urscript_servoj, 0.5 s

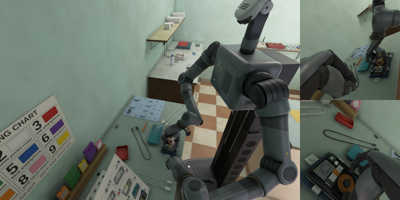R joints 30 26 -90 104 -5 -87 113, 379 26 844, -1 6 -100, 97 -25 -3, 26, tips 17 17 110, 27 75 110, 6 43 72, -13 41 63. L joints -12 35 12 90 -81 84 93, 408 284 981, 7 -43 -90, -34 84 -43, 0, tips 16 -41 123, 24 -52 125, 6 -51 125, -13 -52 121. Torso joints 797. Base. Camera 530 687 1687, -3 -80 -60, -100 6 -3
servoj([0.5244, 0.4615, -1.5720, 1.8177, -0.0931, -1.5117, 1.9720]) # right
rq_move(187) # right
set_thumb([0.017, 0.017, 0.110]) # right
set_index([0.027, 0.075, 0.110]) # right
set_middle([0.006, 0.043, 0.072]) # right
set_ring([-0.013, 0.041, 0.063]) # right
servoj([-0.2069, 0.6029, 0.2053, 1.5696, -1.4118, 1.4729, 1.6261]) # left
rq_move(255) # left
set_thumb([0.016, -0.041, 0.123]) # left
set_index([0.024, -0.052, 0.125]) # left
set_middle([0.006, -0.051, 0.125]) # left
set_ring([-0.013, -0.052, 0.121]) # left
set_torso([0.797])
set_base([0.000, 0.000, 0.0000])

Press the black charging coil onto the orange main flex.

servoj([0.5270, 0.4585, -1.5696, 1.8124, -0.0870, -1.5097, 1.9691]) # right
rq_move(72) # right
set_thumb([0.018, -0.012, 0.122]) # right
set_index([0.029, 0.105, 0.124]) # right
set_middle([0.006, 0.044, 0.075]) # right
set_ring([-0.013, 0.041, 0.066]) # right
servoj([-0.1992, 0.6043, 0.2032, 1.5600, -1.4117, 1.4745, 1.6261]) # left
set_thumb([0.016, -0.044, 0.123]) # left
set_index([0.024, -0.050, 0.124]) # left
set_middle([0.006, -0.050, 0.124]) # left
